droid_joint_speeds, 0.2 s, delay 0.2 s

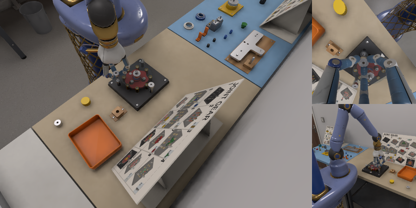R joints 33 15 -2 132 -1 31 -138, 335 -190 954, 1 -3 -100, -25 97 -3, 19, tips 0 -19 145, 15 8 146, -15 9 145. Torso joints 583. Base. Camera 736 -418 1517, -30 36 -88, 73 68 3

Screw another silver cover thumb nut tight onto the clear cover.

[-0.14, 0.12, -0.16, 0.00, 0.13, -0.10, -0.12, 0.97, 0.000, 0.000, 0.000, 0.000, 0.000, 0.000, 0.000, 0.000, 0.000, 0.001, 0.000, 0.000, 0.00]
